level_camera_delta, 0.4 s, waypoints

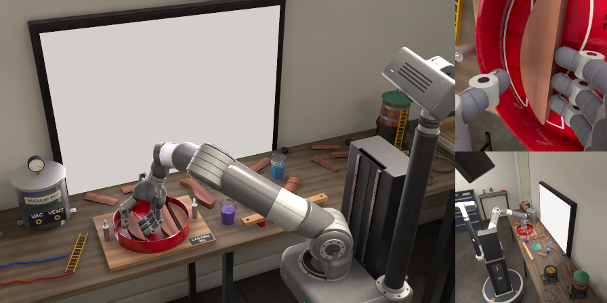R -310 1159 1451, -41 89 -18, 82 45 35, 45, tips 0 -35 176, 30 33 178, 0 33 178, -30 33 178. Base. Camera 1226, 0 51 86, 100 -1 0

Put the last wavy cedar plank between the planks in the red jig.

R484496493493500515501t500500500i500499500m500500500r500500500 B500500500
